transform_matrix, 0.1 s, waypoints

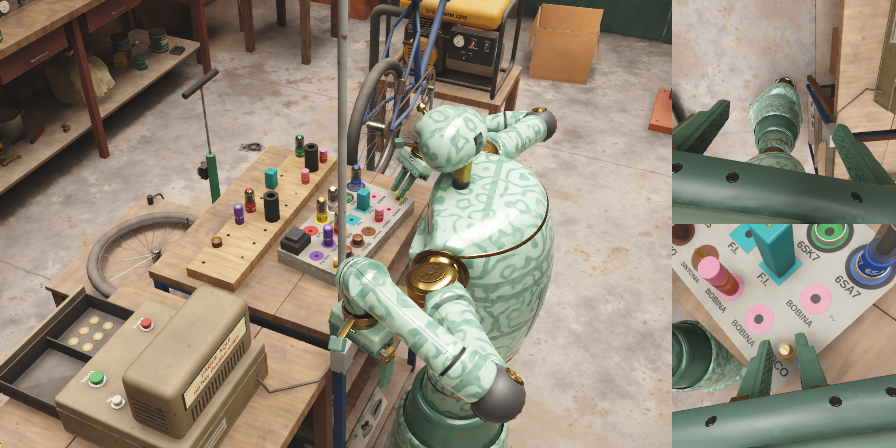R 289 -409 84, 38 40 -83, 71 -70 -1, 25. L 152 451 334, 0 -1 -100, 90 -43 0, 110. Base. Camera -83 1302 1390, 24 -73 -64, -95 -31 0
right matrix: 0.591 0.710 0.383 0.289 0.590 -0.704 0.396 -0.409 0.551 -0.008 -0.835 0.084; gripper: 0.025
left matrix: 0.434 0.901 0.002 0.152 0.901 -0.434 -0.006 0.451 -0.005 0.004 -1.000 0.334; gripper: 0.110
base: 0.000 0.000 0.000

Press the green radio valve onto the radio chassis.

right matrix: 0.591 0.710 0.383 0.309 0.591 -0.704 0.394 -0.416 0.549 -0.007 -0.836 0.135
left matrix: 0.434 0.901 0.002 0.153 0.901 -0.434 -0.006 0.451 -0.005 0.004 -1.000 0.334
